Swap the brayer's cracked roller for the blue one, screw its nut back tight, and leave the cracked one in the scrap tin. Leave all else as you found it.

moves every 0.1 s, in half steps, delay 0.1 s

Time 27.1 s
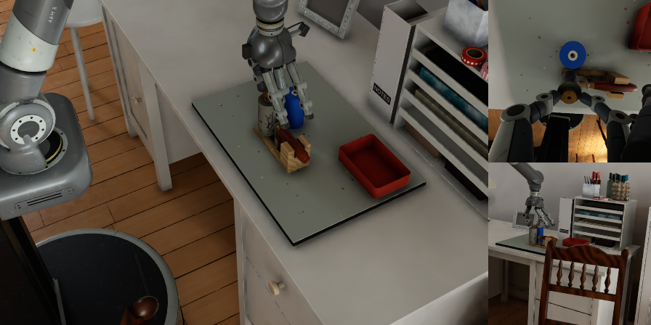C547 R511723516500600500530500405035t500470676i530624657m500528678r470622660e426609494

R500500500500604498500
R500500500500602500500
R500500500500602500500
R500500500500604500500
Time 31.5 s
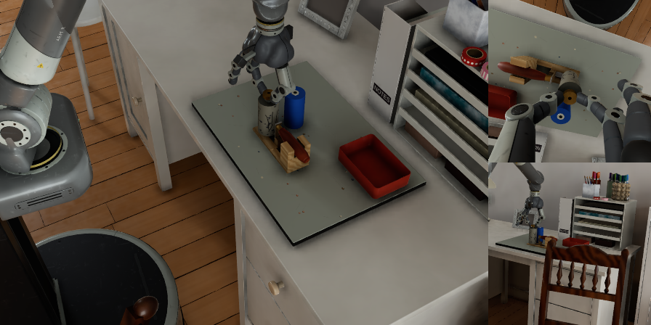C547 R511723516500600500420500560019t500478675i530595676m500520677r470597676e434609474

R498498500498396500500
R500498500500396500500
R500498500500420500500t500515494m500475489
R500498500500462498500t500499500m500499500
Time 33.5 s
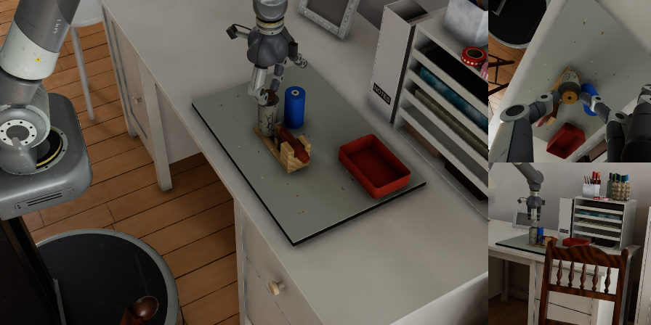C547 R511723516500600500564500576034t500470675i530624657m500528678r470621660e430608482

R500500500500602498500r500505496
R500500500500602498500
R498498500500602500500r500504496
R498498500500602500500r500501499
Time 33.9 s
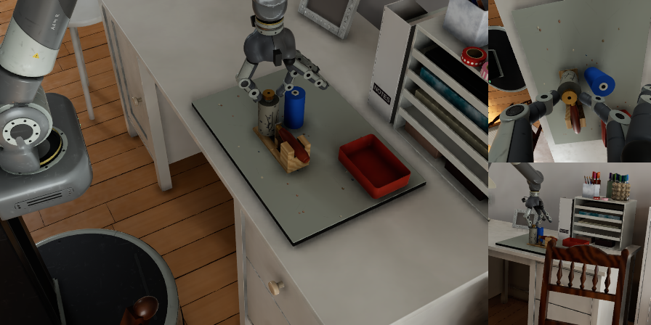C547 R511723516500600500600500508034t500470675i530624657m500528678r470625657e429608486

R500500500500602500500
R500500500500602500500
R500500500500600500500
R500500500500602500500
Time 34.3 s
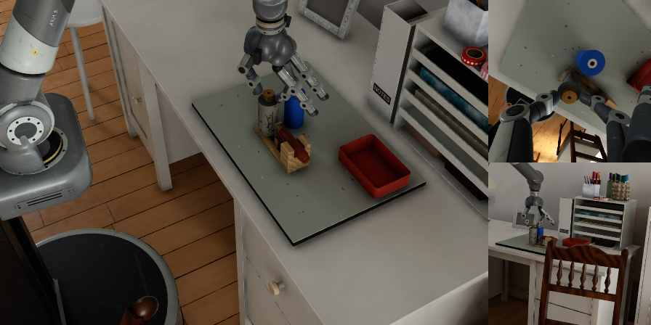C547 R511722516500600500577500436034t500470675i530624657m500528678r470625657e427608490

R500500500500602500500
R500500500500602500500
R500502502500602500500
R500502500500602500500
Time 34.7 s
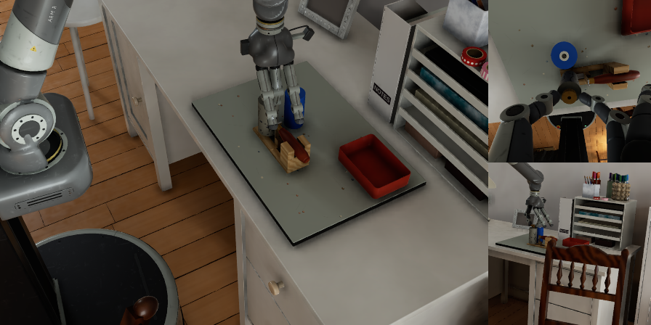C547 R511723516500600500508500400034t500470675i530624657m500528678r470625657e426609494

R500500500500602500500
R500498500500602500500
R500500500498602500500
R500500500498602500500
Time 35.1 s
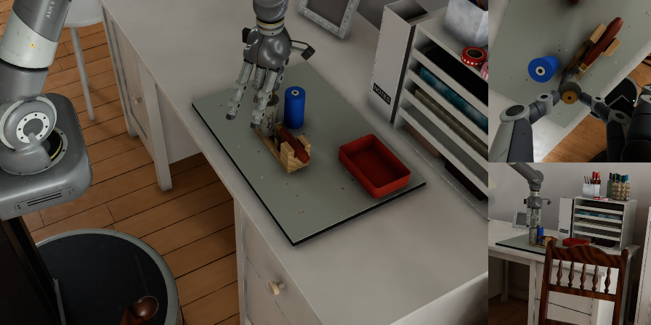C547 R511723516500600500436500423034t500470675i530624657m500528678r470625657e424610500

R500500500500602500500e492504519
R500500500500602500500
R500500500500578500500t500507500m500492500
R500500502500536500500t500502500m500495499r500499501
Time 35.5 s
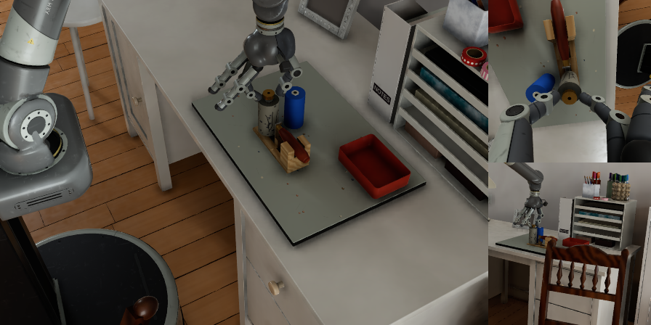C547 R511723516500600500401500484033t500471675i530624657m500527678r470625657e423611504

Rt500512496i500497502m500480493r500495504
R500500498t500504500i500500499m500496500r500499500
Rt500499501i500501499m500503501r500501499
Rt500509497i500499501m500486495r500500501
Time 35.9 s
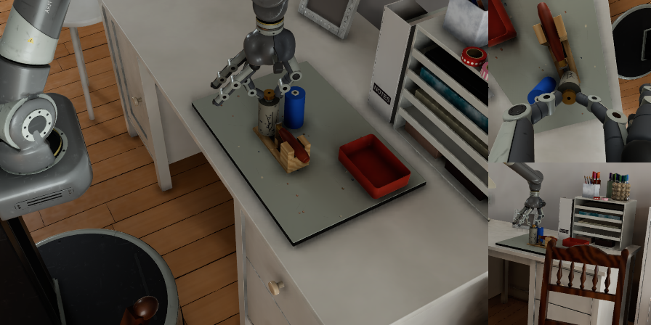C547 R511723516500600500401500488023t500475675i530623658m500522677r470623658e423611504

Rt500521492i500495504m500467484r500495504
R500500500500476500500t500530486i500493506m500456475r500493506
R500498500500434500500i500492506r500490508
R500498498500406500500t500530486i500492506m500457476r500494505
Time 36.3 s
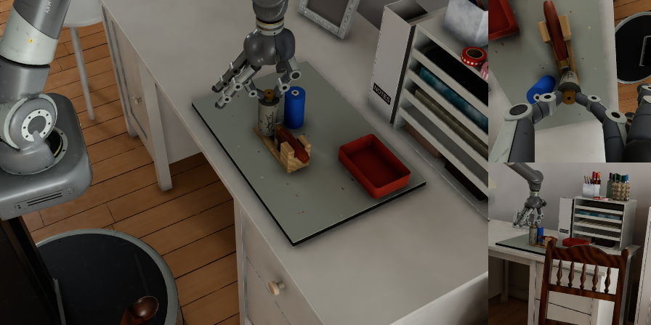C547 R511723516500600500406500465019t500477675i530618663m500519676r470614666e423611503

R500498498500398498500i500492506r500495503
R500498500500398498500i500492505r500497502
R500498500500398500500i500492505
R502498500500398500500i500492505r500495503
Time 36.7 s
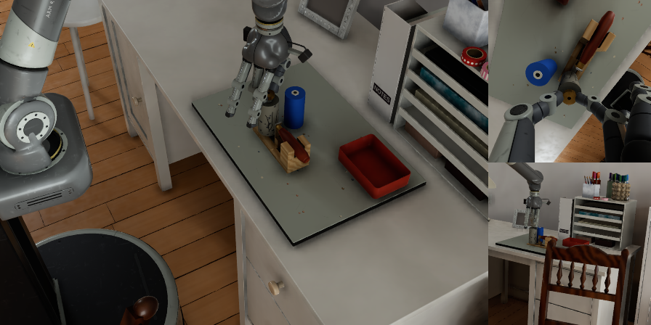C547 R511723516500600500458500409019t500477674i530608669m500519676r470609669e425609497

R502498500500398500500i500492505r500496502
R500498498500398500500i500492505
R500498498500398500500i500493504r500497502
R500498500500398500500r500495503
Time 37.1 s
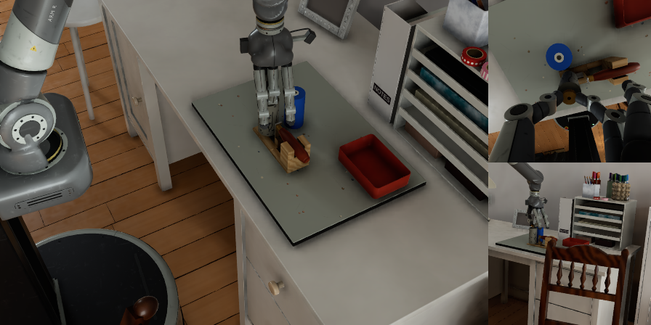C547 R511723516500600500534500406019t500477674i530599675m500519676r470605672e426608492

R500498500500398500500
R500500500502398500500i500499500m500457475r500498501
R500498498502398500500
R500498498500398500500
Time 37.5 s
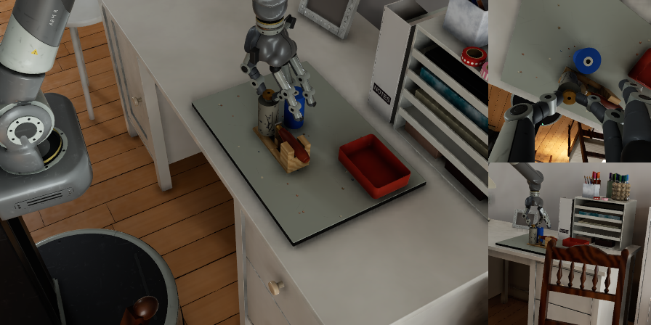C547 R511723516500600500591500458019t500477674i530597676m500519677r470601674e428608488

R500498500500396500500i500498501r500499500
R500498500500396500500
R500498500500398500500
R500498500500398500500i500499500r500497501
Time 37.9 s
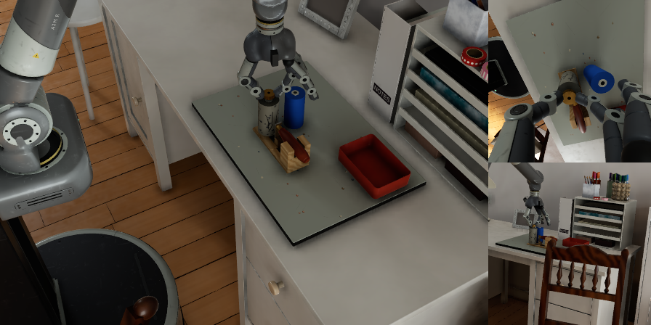C547 R511722516500600500594500534019t500477674i530595677m500519677r470600674e429608484

R500498500500398500500
R500498500498398500500r500496501
R500498500498398500500
R500498500500398500500
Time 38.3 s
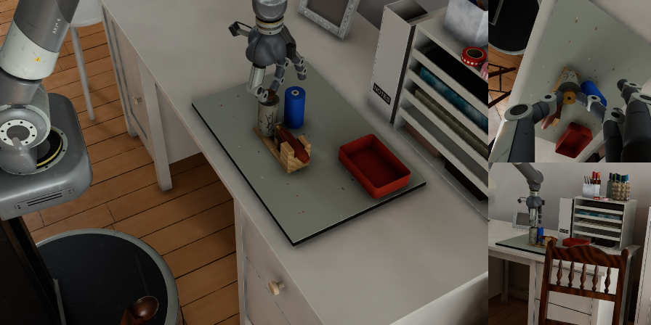C547 R511722516501600500542500591019t500477674i530594676m500519677r470595676e431608480

R500498500500398502500
R498498500500398502500
R498500500500396500500
R498498498500398500500
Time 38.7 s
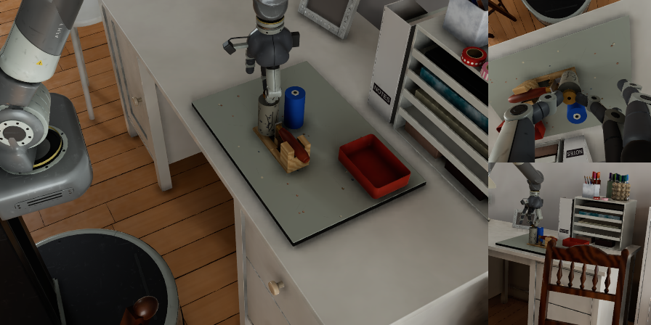C547 R511722516500600500466500594019t500477674i530594676m500519677r470595676e432608476

R500498500500398500500
R500498500500398500500
R500498500500398500500
R500498500500398500500
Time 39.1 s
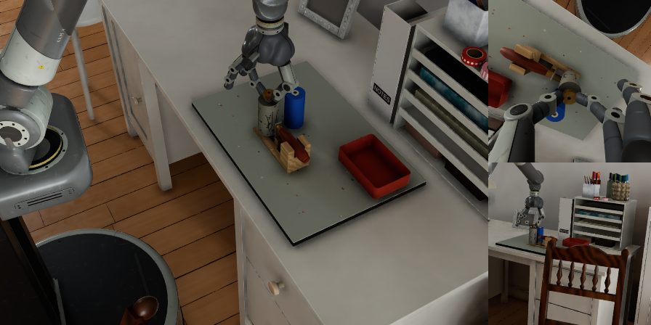C547 R511722516500600500410500543019t500477674i530594676m500519677r470595676e434609472

R500500500500396500500
R498500498500420500500
R498496498500464500500
R500494500500492500500
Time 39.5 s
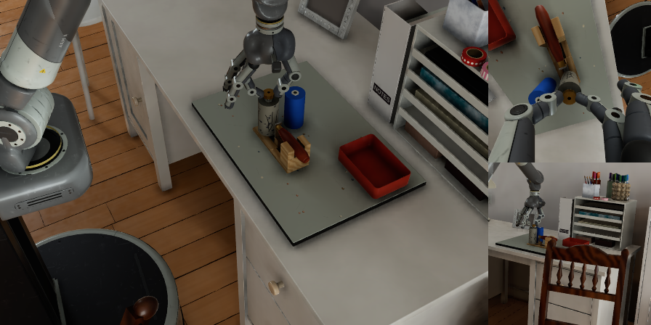C547 R511722516500600500401500488019t500477674i530594676m500519677r470595676e435609469

R500492500
R500492500e500500492
hold
hold
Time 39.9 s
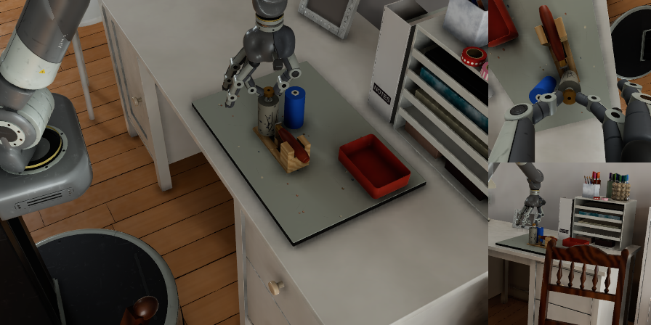C547 R511720516500600500401500488019t500477674i530594676m500519677r470595676e435609468

hold
hold
hold
R496484499500504500500
R493470496500508500500
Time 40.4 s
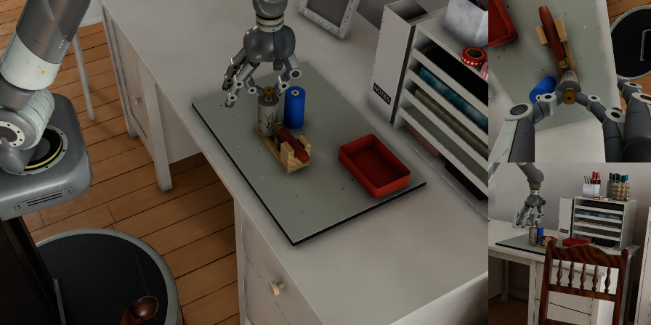C547 R511719516500600500401500489019t500477674i530594676m500519677r470595676e434609468

R487476493500518498500
R480490489500528500500
R471498485500538500500
R466498480500546500500
